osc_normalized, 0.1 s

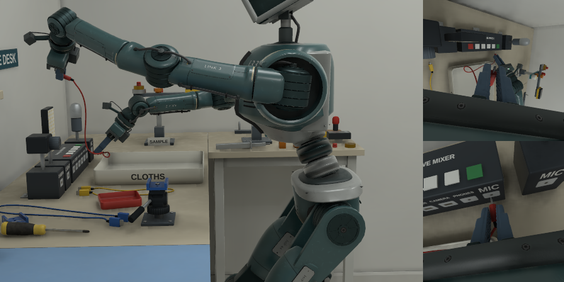R 618 -418 58, 69 -1 -72, -1 -100 1, 11. L 655 -83 348, 23 -71 -67, -20 -71 68, 11. Base. Camera 258 1646 466, -1 -98 -18, -100 2 -2

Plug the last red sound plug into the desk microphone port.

[0.003, -0.003, -0.016, 0.000, 0.000, 0.000, 1.00, 0.000, 0.000, 0.000, 0.000, 0.000, 0.000, 1.00, 0.000, 0.000, 0.000]
